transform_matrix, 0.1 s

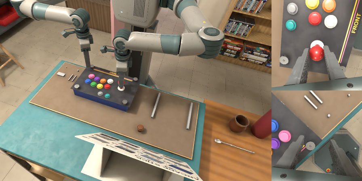R 455 -144 111, 0 0 -100, -80 -59 0, 60. L 536 97 119, 0 0 -100, -94 -33 0, 33. Base. Camera 1128 319 825, -62 -15 -77, -32 94 8
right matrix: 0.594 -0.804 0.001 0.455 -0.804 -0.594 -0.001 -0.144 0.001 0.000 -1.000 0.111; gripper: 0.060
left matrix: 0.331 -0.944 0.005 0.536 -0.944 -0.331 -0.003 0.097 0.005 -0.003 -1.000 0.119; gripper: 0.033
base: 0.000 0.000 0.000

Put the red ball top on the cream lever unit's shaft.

right matrix: 0.594 -0.804 0.000 0.455 -0.804 -0.594 -0.001 -0.144 0.001 0.001 -1.000 0.111
left matrix: 0.425 -0.905 -0.003 0.535 -0.905 -0.425 -0.007 0.097 0.005 0.006 -1.000 0.117; gripper: 0.000
